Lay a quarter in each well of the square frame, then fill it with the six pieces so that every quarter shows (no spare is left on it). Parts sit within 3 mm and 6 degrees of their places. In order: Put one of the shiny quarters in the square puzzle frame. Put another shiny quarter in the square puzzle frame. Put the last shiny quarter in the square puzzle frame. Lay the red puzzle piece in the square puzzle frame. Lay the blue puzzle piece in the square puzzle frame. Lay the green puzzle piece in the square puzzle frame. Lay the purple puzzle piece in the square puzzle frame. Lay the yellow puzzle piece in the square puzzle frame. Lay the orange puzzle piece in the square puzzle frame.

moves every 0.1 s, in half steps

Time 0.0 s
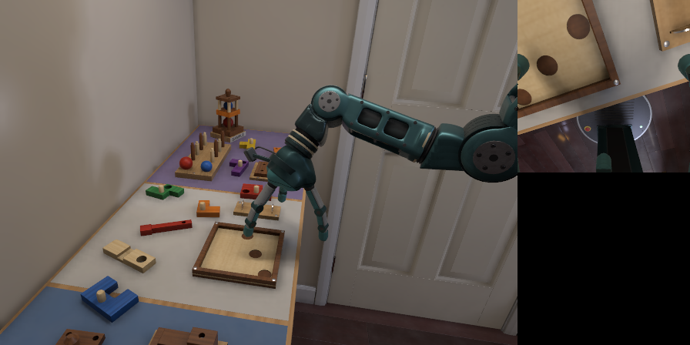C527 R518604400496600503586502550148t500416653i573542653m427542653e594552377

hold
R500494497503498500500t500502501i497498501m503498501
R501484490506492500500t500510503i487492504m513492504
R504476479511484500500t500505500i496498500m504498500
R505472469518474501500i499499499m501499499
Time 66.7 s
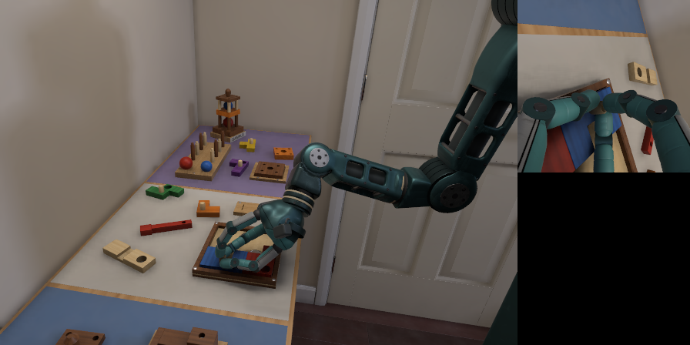C527 R489609377416549479456457579008t500486652i507504650m487507652e595582401

Rt500499500i501500500m499500500
Rt500498500i502501500m499501500
Rt500498500i502501500m498501500
Rt500497500i503502500m498501500
Rt500495500i506503501m495503500
Ri507504502m494503501
Rt500496500i506504502m494504501
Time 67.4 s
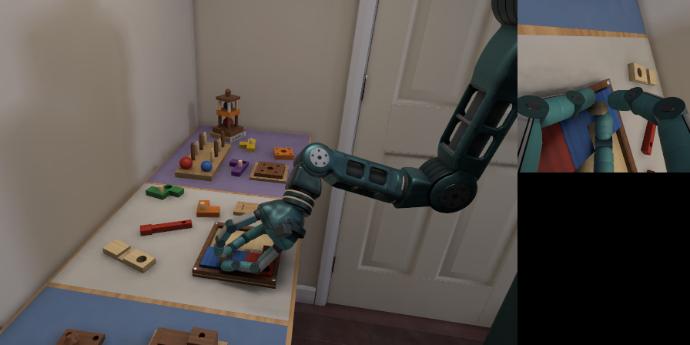C527 R489609377416549479456457579016t500482652i512507650m485509651e595582401

Rt500497500m494504501
R501500501t500499500i503502501m494504502
R501488501m494504502
R499472504m494504502
R492462514500504500500m499500500
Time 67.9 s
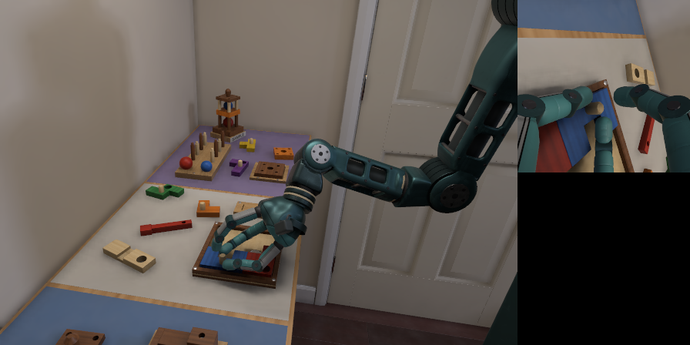C527 R489607377416550479455457578027t500478652i518510652m479512653e594581401

R485464527501508499500m503499500
R472472550501514499500
R460482572500520497500m503498500
R454492583500524497500
R453496588500526497500
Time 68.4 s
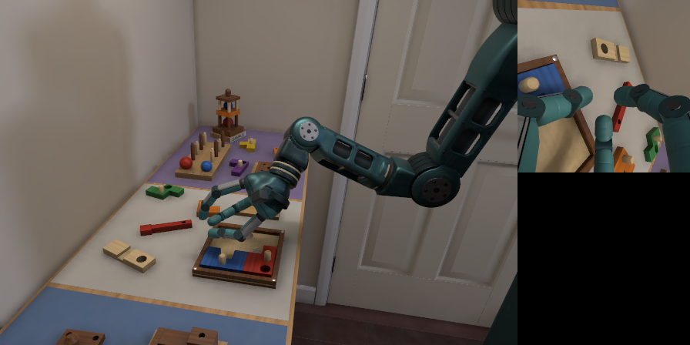C527 R482600390415551490464458583026t500478652i518510652m481511653e587580404

R453498588500526497500
R455498586500526497500
R453500588503526497500
R453500588501526496500
R453500588500526497500
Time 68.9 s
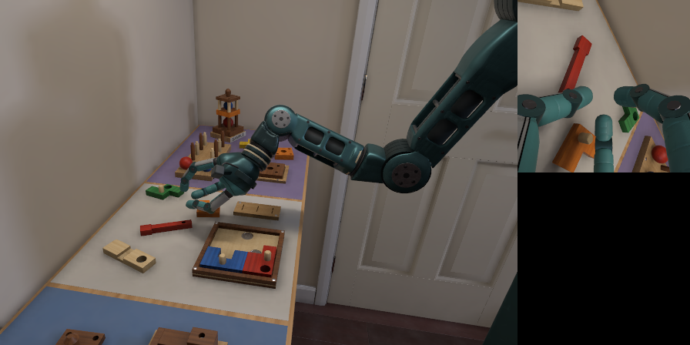C527 R467600417417554513486458590026t500479652i518510652m482511653e575575410

R455500586500526497500
R459500579500524497500
R464500565500520497500
R473502549501514499500
R483504533500510500500
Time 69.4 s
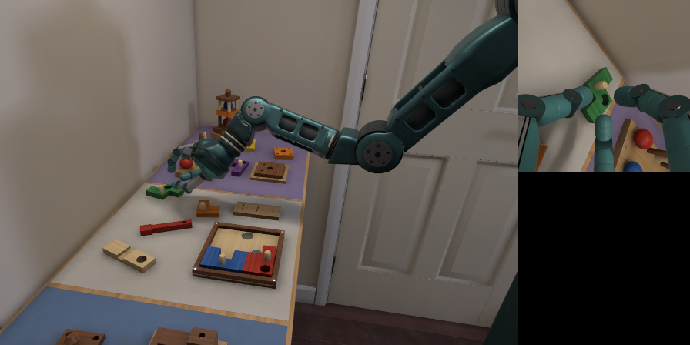C527 R456600437422556529503458591026t500479652i518510652m482511653e564568416

R492502517
hold
hold
hold
R485506505
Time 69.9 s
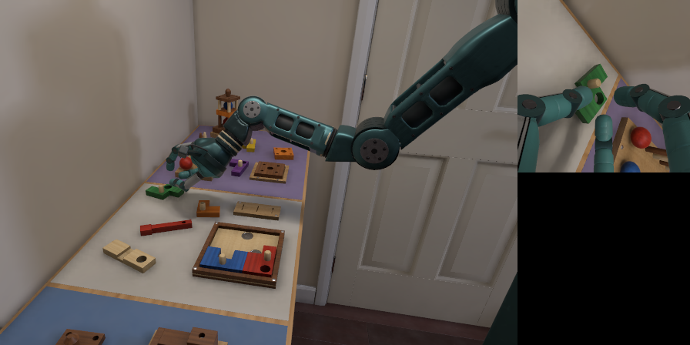C527 R455601439423556530506458591026t500479652i518510652m482511653e563567417

R469514512
R458518515
R457522517
R468524514
R482524508
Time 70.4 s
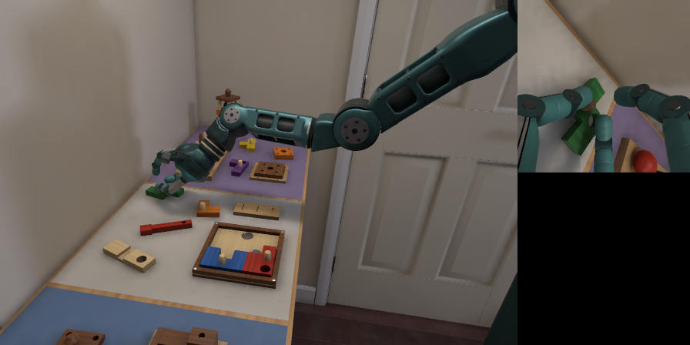C527 R445607443423556530506458591026t500479652i518510652m482511653e553558420

R490524505
R494520503
R499514501
R500508500
hold
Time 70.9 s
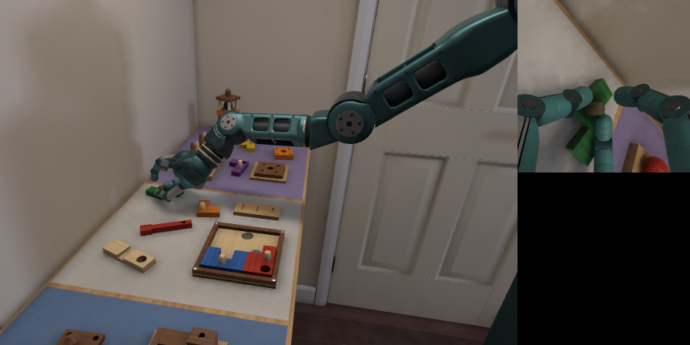C527 R444610444423556530506458591025t500479652i518510652m482510653e550555421

hold
Rt500503500i498499500m503498500
Rt500505500i496498500m505497500
hold
Rt500505500i496498500m505497500
Rt500505500i496498500
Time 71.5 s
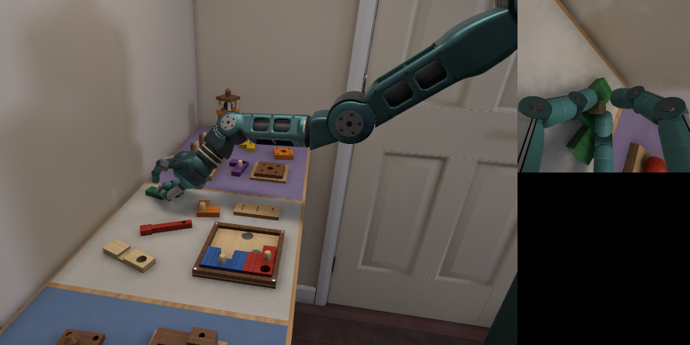C527 R444611443423556530505458591016t500483652i514508652m486508653e550555421

Rt500502499i498499499m503498498
Rt500504498i495497497m507496496
Rt500507496i492495495m511494493
Rt500508496i492495495
R500492500t500509496m511494495
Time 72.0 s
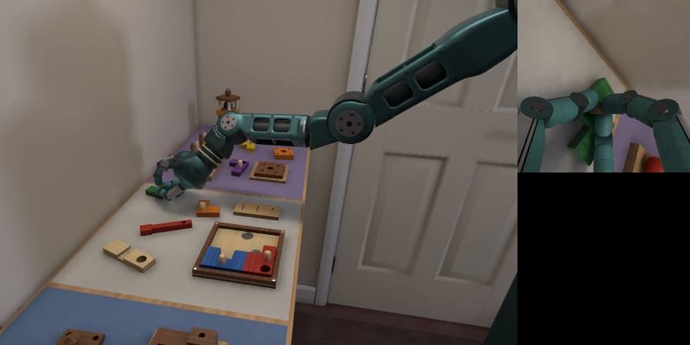C527 R444611443423556530505458591008t500485652i507504649m488507652e550555421

R500482500i497498499
R500472500
R500462500m511493494
R500456500
R500460500
